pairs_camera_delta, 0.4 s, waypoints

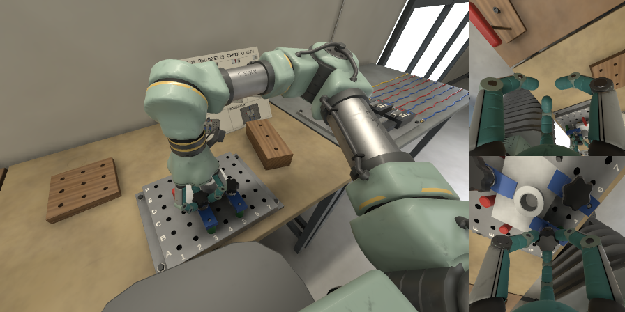R -76 92 421, 0 73 68, 50 59 -63, 30, tips 0 -23 146, 20 11 145, -20 12 146. L -513 149 212, 0 73 69, -54 -58 61, 30, tips 0 23 133, 20 -12 132, -20 -12 132. Base. Head -22 43. Camera 469, 0 -73 -68

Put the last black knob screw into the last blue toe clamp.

R: position x=+0 y=+1 z=-1 rotation rx=+0.1 ry=+38.7 rz=+36.3 grip=-14 thumb thumb_x=+0 thumb_y=+20 thumb_z=-10 index index_x=-26 index_y=-12 index_z=-14 middle middle_x=+25 middle_y=-15 middle_z=-15 | L: position x=+0 y=+0 z=+0 rotation rx=+0.0 ry=-0.1 rz=+0.1 grip=+1 thumb thumb_x=+0 thumb_y=+0 thumb_z=+0 index index_x=+0 index_y=+0 index_z=+0 middle middle_x=+0 middle_y=+0 middle_z=+0 | base forward=+0 left=+0 turn_left=+0.0 | head pan=+0.1 tilt=+0.0
